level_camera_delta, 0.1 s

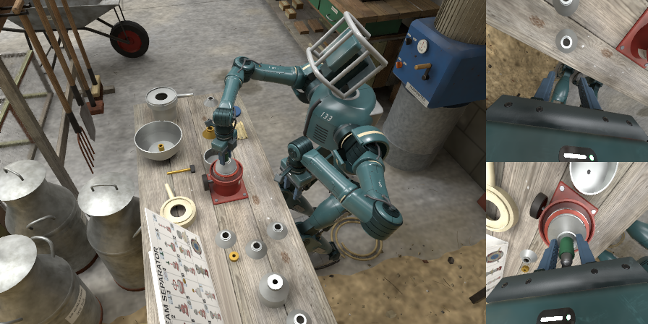R -61 957 898, 1 100 0, 50 0 86, 35. L 177 923 713, -1 100 0, -50 -1 87, 45. Base. Camera 1854, 1 74 68, 100 -1 0

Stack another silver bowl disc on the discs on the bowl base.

R500501500500500500513 L500500500500500500500 B500500500
